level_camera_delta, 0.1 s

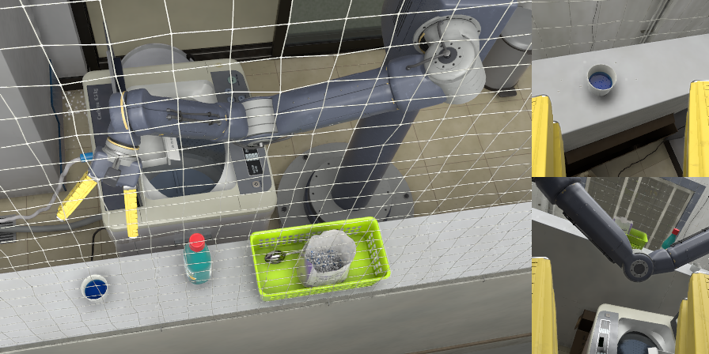R 111 1135 1139, 24 7 -97, -94 -22 -25, 110. L -230 1232 479, -29 60 -74, -94 -32 11, 110. Camera 2365, 8 90 44, 100 -8 0

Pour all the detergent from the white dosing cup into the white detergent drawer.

R500500500 L507528495488511480500
